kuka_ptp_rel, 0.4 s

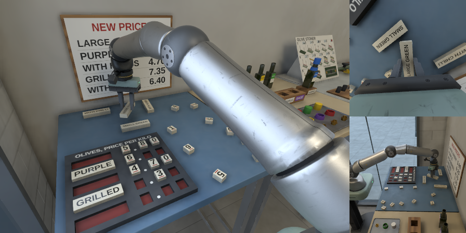R joints -9 61 -3 43 3 75 41, 743 103 57, 0 0 -100, 56 83 0, 29. Torso joints 475. Base. Camera 53 264 413, 76 -42 -50, -47 -88 2

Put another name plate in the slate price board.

PTP_REL {A1 -1.92, A2 -11.85, A3 7.57, A4 22.74, A5 -6.34, A6 -10.90, A7 -30.14}
GRIP(19.2)
